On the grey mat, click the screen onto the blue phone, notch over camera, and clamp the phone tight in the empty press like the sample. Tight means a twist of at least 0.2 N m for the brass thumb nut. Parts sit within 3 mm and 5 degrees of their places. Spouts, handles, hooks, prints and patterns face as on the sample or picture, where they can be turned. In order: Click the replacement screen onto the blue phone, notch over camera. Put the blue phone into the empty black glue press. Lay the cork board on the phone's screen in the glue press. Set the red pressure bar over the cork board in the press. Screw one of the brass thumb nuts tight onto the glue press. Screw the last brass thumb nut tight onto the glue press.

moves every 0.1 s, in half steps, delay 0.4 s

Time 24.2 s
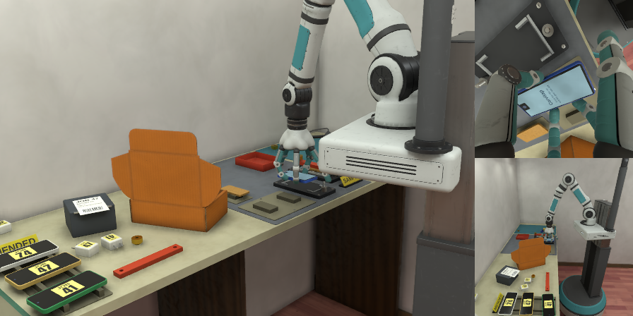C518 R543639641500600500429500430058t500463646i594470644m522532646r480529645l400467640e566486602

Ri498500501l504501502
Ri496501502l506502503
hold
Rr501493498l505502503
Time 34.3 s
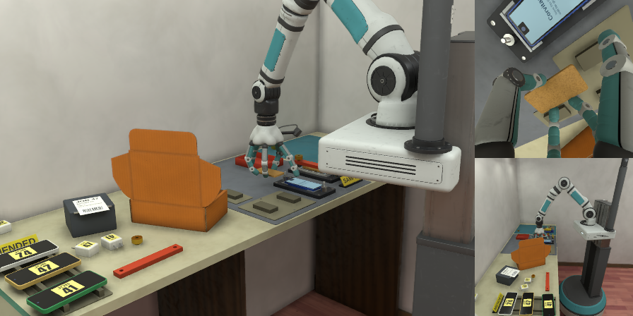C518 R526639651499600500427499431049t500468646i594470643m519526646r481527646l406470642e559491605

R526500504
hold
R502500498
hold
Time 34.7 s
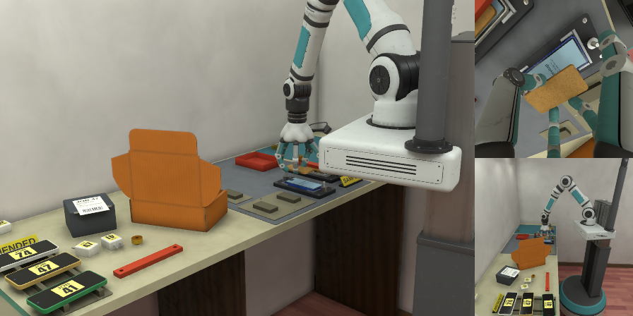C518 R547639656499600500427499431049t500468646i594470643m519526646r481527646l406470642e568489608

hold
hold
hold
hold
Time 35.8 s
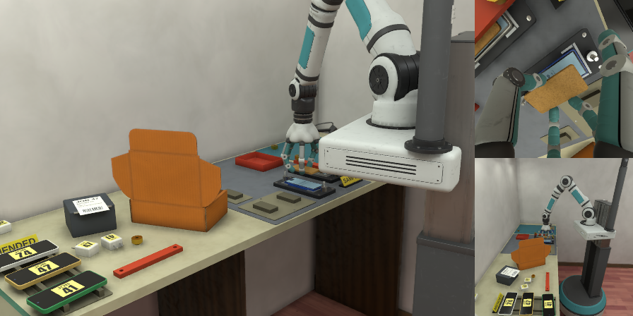C518 R548640656500600500427500431049t500468646i594470643m519526646r481527646l406470642e568489608

R500522500
R500532500500502500500
R500534498
R502528498
R502518498
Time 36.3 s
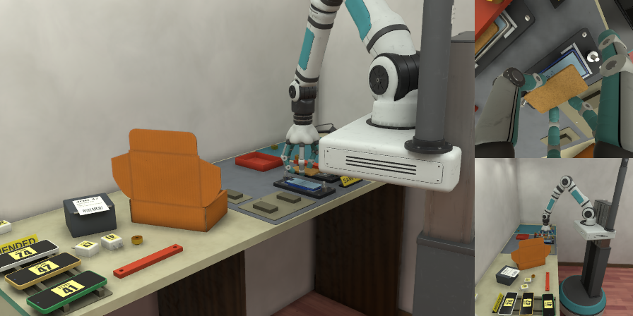C518 R548643656500600500427500432049t500468646i594470643m519526646r481527646l406470642e567491610

R502510498
R500506498
hold
hold
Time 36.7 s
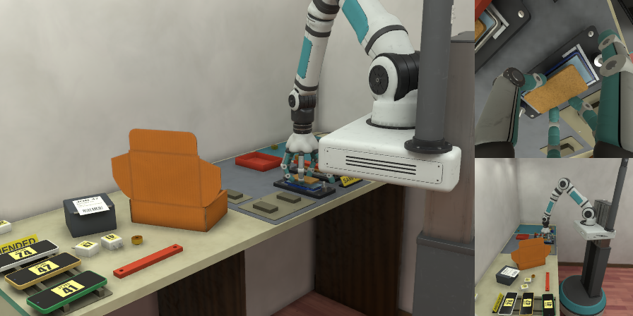C518 R548649656500600500426500432049t500468646i594470643m519526646r481527646l406470642e566495613

hold
Rt500502499m500498500r501498499
Rt500501500m500500501r501500500
Rt500499500m500501500r500501500
Rm501501500r499501500
Rt500499500m501502500r499501500
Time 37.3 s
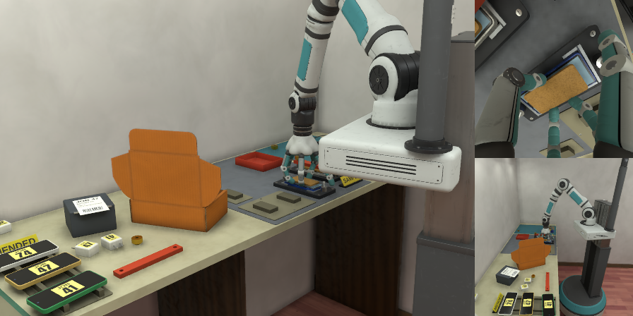C518 R548650656500600500426500432049t500468646i594470643m519526646r481526646l406470642e566496614

Rm502502500r498502500
Rt500497499m503504500r497503500
Rr497504500
Rt500499500m501501500r497504501
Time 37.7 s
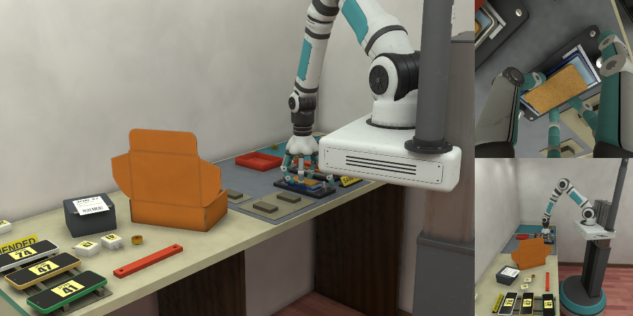C518 R548650656500600500426500432051t500466647i594470643m519527646r481527646l406470642e566496614

Rt500499501i508497495r499501501l492497495
R502498500i512496492m500500501l488496492
Rt500499500i513496491l486495491
R502494498t500504500i513496490m499499501r501498501l488496490
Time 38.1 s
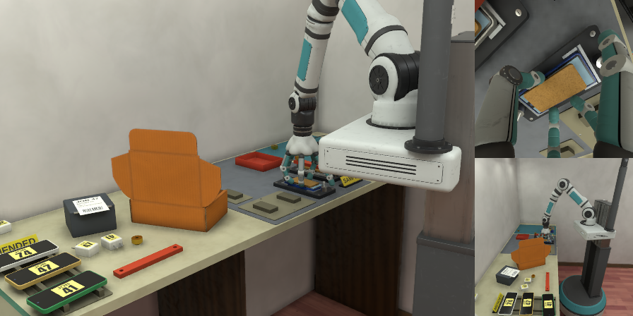C518 R548650656500600500426500432058t500463646i594470643m521530646r478530645l406470642e565496614

R500488498t500505500m497496500r503496500
R500472496r503496500
R500448494500502500500t500503499i501500499m498497499r502497499l499499499
R494426477500506500500t500501500m500499500r501499500l499499499
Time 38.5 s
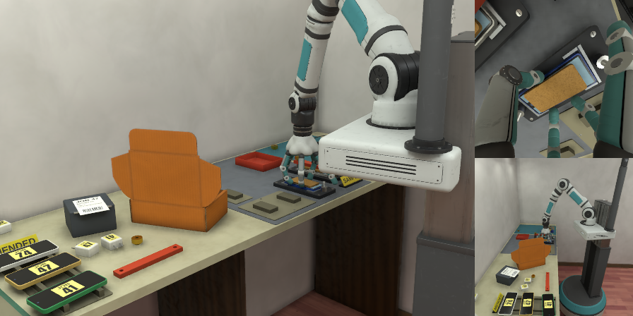C518 R548650656500600500426500432059t500463647i606466635m522530647r478531646l393465634e566496614

R486414449500512500500
R475410420500520500500l499500500
R465410397500528500500
R456410387498532500500
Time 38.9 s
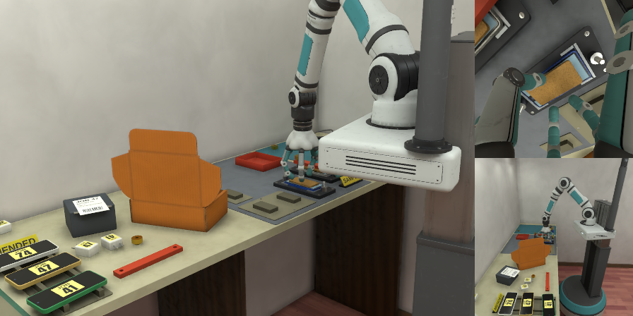C518 R548642655500600500425500433049t500468646i612464630m519526646r481527646l388464629e568488607

R452410384498532500500
R450412388498532500500
R446412390498532502500
R441416394498534502500
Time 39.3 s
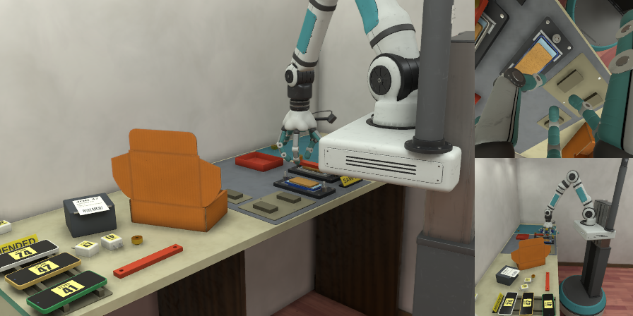C518 R542622636500600501415501447049t500468647i613464629m519526647r481527647l386463628e572474583

R437428397498534502500
R435448403498532500500
R430472407496532500500
R424490411496532502500
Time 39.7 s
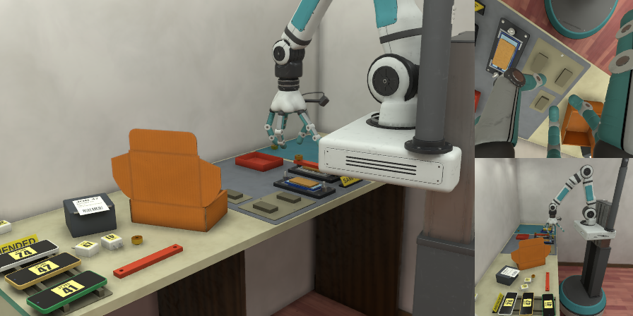C518 R530603612500600501405500470049t500468647i613464629m519526647r481527647l387463629e583467560

R420498412498532502500
R418502416498534502500
R413506420498534502500
R409520423498532502500
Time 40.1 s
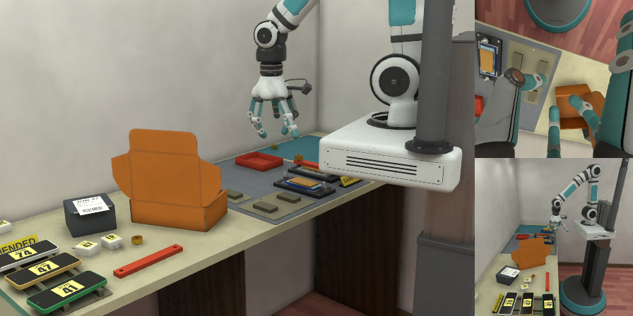C518 R516593590500600501400500494049t500468647i613464629m519526647r481527647l387463629e585466555

R405542425498532502500
R403564429498532502500
R398580433498534502500
R396588437498534502500
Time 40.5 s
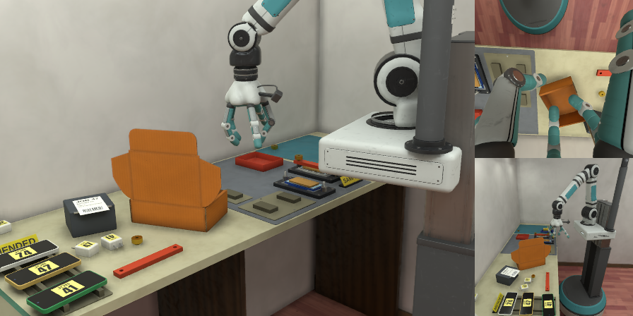C518 R498594572500600501402500519049t500468647i613464629m519526647r481527647l387463629e573468556

R392590438500532502500
R390590442500532502500
R389590446498532502500
R401592455498528504500
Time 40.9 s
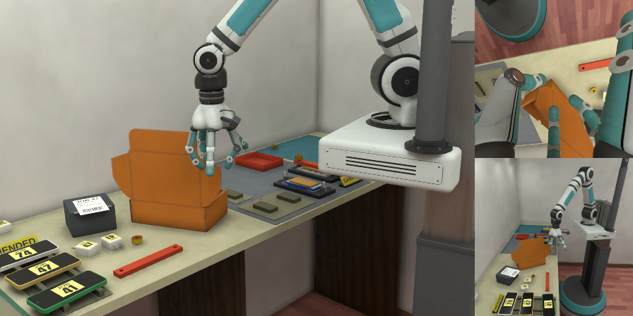C518 R476609556501600500410500543049t500468647i613464629m519526647r481527647l387463629e546478553

R420592466500522504500
R447584480500516502500
R475574490
R492556497
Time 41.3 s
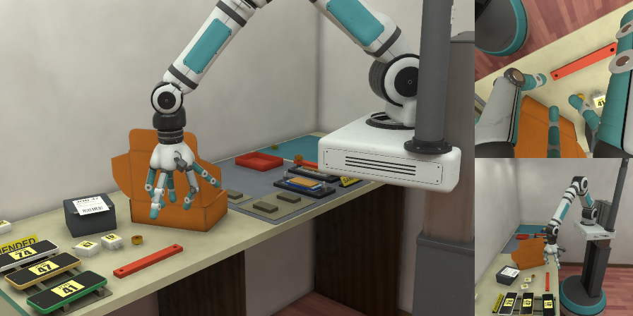C518 R452628543501600500423501563049t500468647i613464629m519526647r481527647l387463629e523498548

R500532500
R502512500
hold
hold
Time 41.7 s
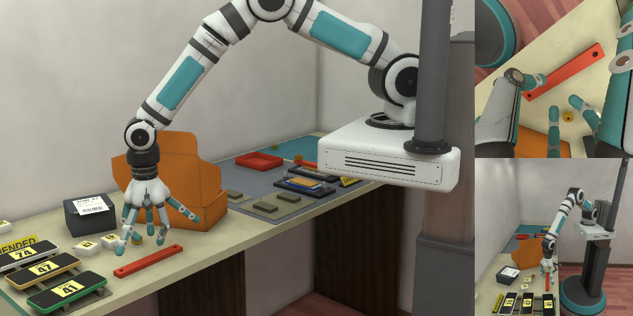C518 R442646539501600500429501570049t500468647i613464629m519526647r481527647l387463629e514511546

hold
hold
hold
R504498504
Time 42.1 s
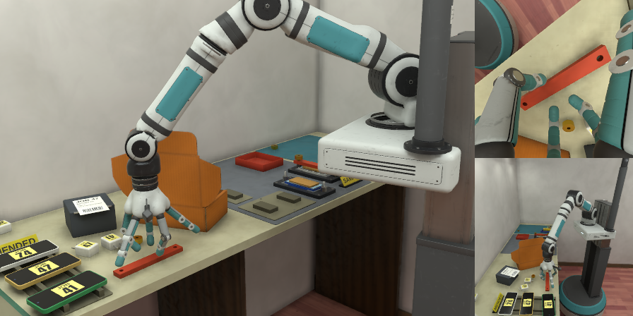C518 R442649539500600500429500570049t500468647i613464629m519526647r481527647l387463629e513513546

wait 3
R504502500
R504506500
R504516500
R502522500500500502500
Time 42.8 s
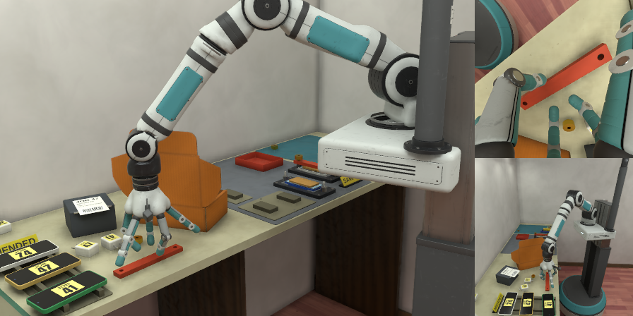C518 R442649539500600500429500570049t500468647i613464629m519526647r481527647l387463629e513512546

R502522500
R502516500t500502500m499499500r501498500
R502508500t500506500m497496500r503496500
R502502500t500509500m495493500r505493500
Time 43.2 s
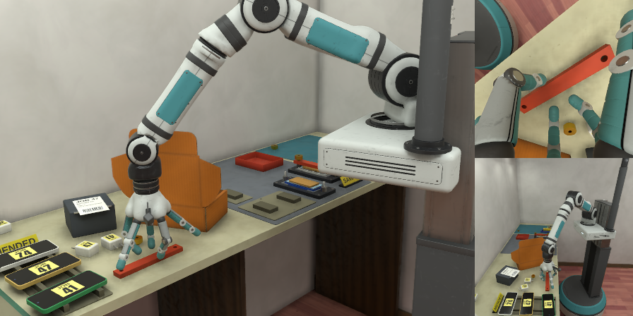C518 R442653539500600500429500570049t500468647i613464629m519526647r481527647l387463629e512515546

Rt500510500m494492500r506492500
Rt500506500m493491500r507491500
Rt500506500m497496500r503495500
Rt500504498m498498498r502498498
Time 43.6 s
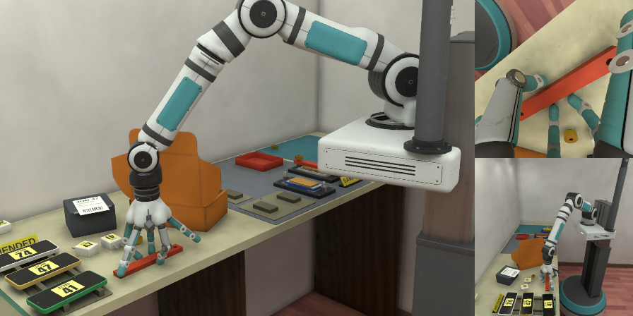C518 R442655539500600500429500570040t500474647i613464629m517523647r483523647l387463629e511516546

Rt500511494i496501503m495494495r505494495l502501502
Rt500517490i494502505m492488492r508489492l506502505
Rt500518490i494502505m492486492r508487492l507502506
Ri494502505l506502505
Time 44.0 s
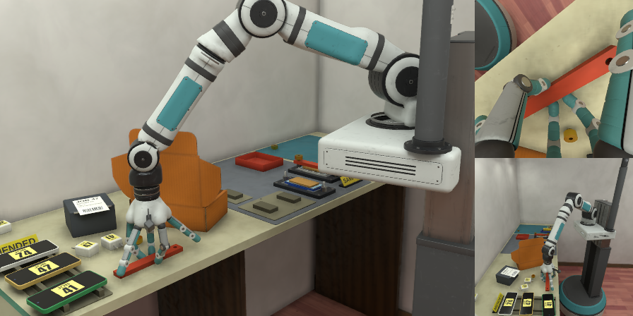C518 R442655539500600500429500570029t500478648i613464629m513519648r487519648l387463629e511516546

Ri494502505l506502505
Ri494502504l506502505
Ri494502504m493487493l506502504
R502492500i493502504r506487493
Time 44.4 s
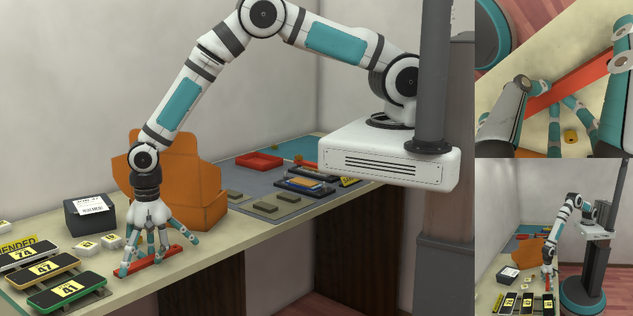C518 R442655539500600500429500570026t500480646i606466635m512518646r488518646l394465635e511517546

R504482500i493502504l503501502
R504456500i493502504l505501503
R510432501500498500500i493502504m494486493
R532418504500494500500
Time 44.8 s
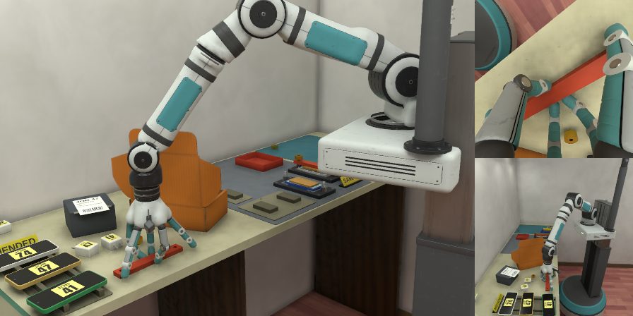C518 R442655539500600500429500570026t500480646i598468640m512518646r488518646l401468640e511516546

R558410508500488500500
R589408516500480500500
R615408524500474500500
R626408529500472498500r505487493l501501501
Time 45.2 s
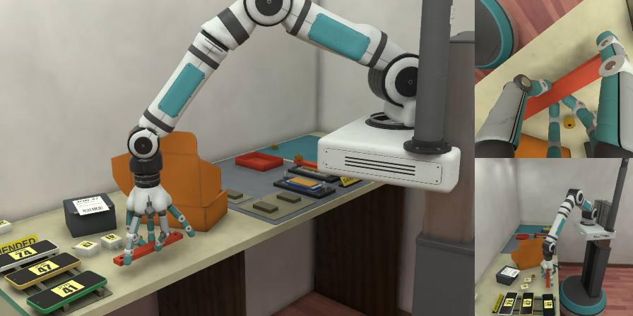C518 R445643540500600500428500569026t500480646i590471645m512518646r488518646l405469643e517506546

R626410533500470498500
R618412538500470498500
R611414542500472498500m495486493l499500499
R607414546500472498500
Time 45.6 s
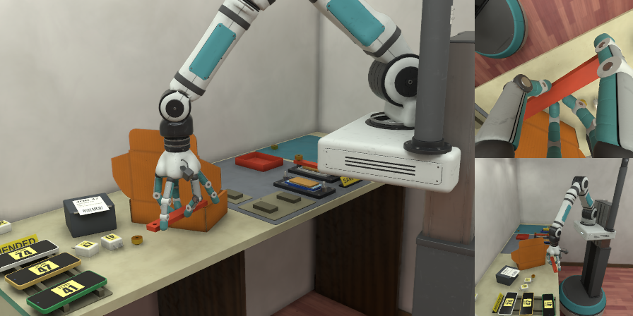C518 R468623545499600500416499555026t500480646i589471645m512518646r488518646l406469643e537484549

R603414549500472498500
R598414555502470498500r505487494l502500501
R596414561502470498500
R594430567500470498500
